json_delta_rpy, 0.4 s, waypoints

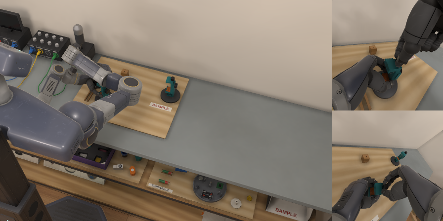R 537 -65 964, 0 1 -100, 60 -80 0, 13, tips 16 32 125, 24 58 126, 7 60 126, -10 43 56, -22 42 51. L 538 -58 881, -26 -75 -61, -95 32 0, 28, tips 16 -26 124, 24 -68 125, 7 -70 125, -10 -43 56, -22 -42 50. Base. Camera -529 -680 2255, 60 17 -78, 31 -95 3

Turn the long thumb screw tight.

{"right": {"position": {"x": -0.6, "y": -1.3, "z": 0.0}, "rotation": {"roll": 0.0, "pitch": 0.2, "yaw": 0.4}, "grip": 0.27, "thumb": {"thumb_x": -0.9, "thumb_y": -6.0, "thumb_z": -0.1}, "index": {"index_x": -1.0, "index_y": 10.0, "index_z": -0.1}, "middle": {"middle_x": 0.0, "middle_y": 5.7, "middle_z": -0.2}, "ring": {"ring_x": 0.0, "ring_y": -2.0, "ring_z": 4.0}, "little": {"little_x": 1.0, "little_y": -2.0, "little_z": 3.0}}, "left": {"position": {"x": 0.6, "y": 1.5, "z": -1.8}, "rotation": {"roll": 0.2, "pitch": 0.0, "yaw": 0.2}, "grip": 0.13, "thumb": {"thumb_x": -1.1, "thumb_y": -20.1, "thumb_z": -6.0}, "index": {"index_x": -1.6, "index_y": 10.8, "index_z": -2.9}, "middle": {"middle_x": -0.3, "middle_y": 9.9, "middle_z": -3.6}, "ring": {"ring_x": -0.1, "ring_y": -0.2, "ring_z": -0.1}, "little": {"little_x": 0.8, "little_y": 0.9, "little_z": 0.7}}, "base": {"forward": 0.0, "left": -0.1, "turn_left": 0.0}}
